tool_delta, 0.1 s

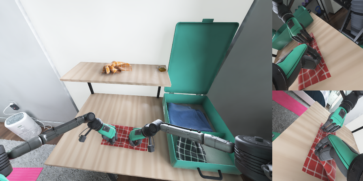R -6 657 287, 0 100 -4, -99 0 17, 0, tips 16 44 122, 19 57 125, 3 56 124, -12 51 122, -28 53 110. L -160 658 303, -1 100 -5, -99 0 14, 0, tips 15 -49 120, 23 -53 125, 5 -51 123, -13 -49 121, -28 -51 109. Base. Head 6 37. Camera 676, 0 63 78, 100 0 0

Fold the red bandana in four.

R500501501t503520490i500484494m501494497r500500500l500500500 L500500500t503483491i497514494m500504498r500500500l500500500 B500500500 E500501
